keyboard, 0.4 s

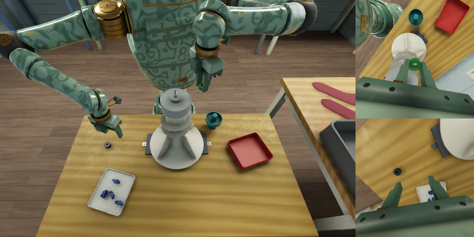R -287 626 378, -1 100 1, 95 1 -31, 63. L 82 404 434, 1 100 0, 50 -1 -87, 26. Base. Camera 794, -1 81 59, 100 1 0

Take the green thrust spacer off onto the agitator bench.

R> d61 r76 s14 L> d60 f75 w18 x10
